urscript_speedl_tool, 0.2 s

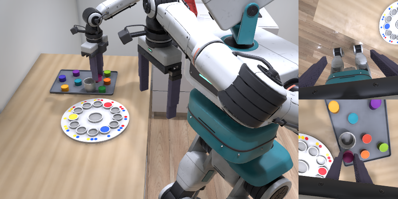R -209 706 1126, 0 100 1, 42 -1 91, 30. L 28 488 663, 0 100 0, -50 0 86, 128. Base. Camera 790, 1 59 80, 100 -2 0

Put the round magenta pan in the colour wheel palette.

speedl(in_tool([-0.183, -0.136, 0.001, 0.00, 0.00, 0.00]), a=5) # right
rq_move(255) # right
speedl(in_tool([0.000, 0.000, 0.000, 0.00, 0.00, 0.00]), a=5) # left
rq_move(0) # left
set_base([0.000, 0.000, 0.00])
